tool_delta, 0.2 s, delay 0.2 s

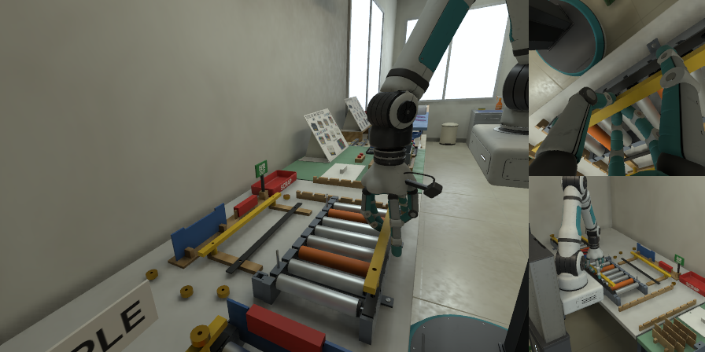R 250 308 521, 4 100 2, -86 2 51, 13, tips 0 -16 145, 89 -29 145, 8 11 145, -8 11 145, -96 -31 143. Base. Camera 421, -2 31 95, 100 8 0

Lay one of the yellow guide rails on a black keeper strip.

R502500502500498500497t500528478i500500500m500478488r500478488l500500500 B500500500
